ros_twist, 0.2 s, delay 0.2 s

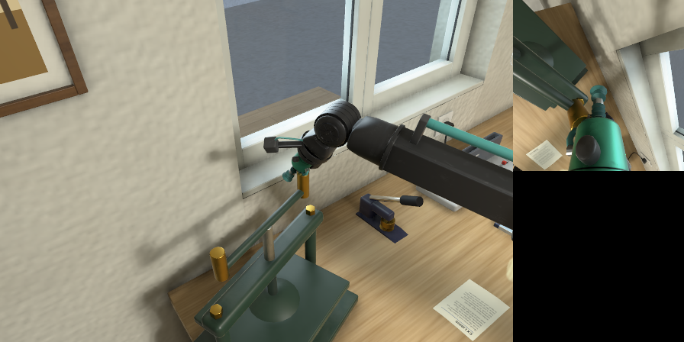R 880 -350 360, 53 -22 -82, 46 -73 50, 40. Camera 766 298 856, 22 -78 -58, -97 -21 -8

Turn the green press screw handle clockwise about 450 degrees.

twist: {linear: {x: -0.153, y: 0.129, z: -0.008}, angular: {x: 0.00, y: 0.08, z: 0.09}}
gripper: {position: 0.040}
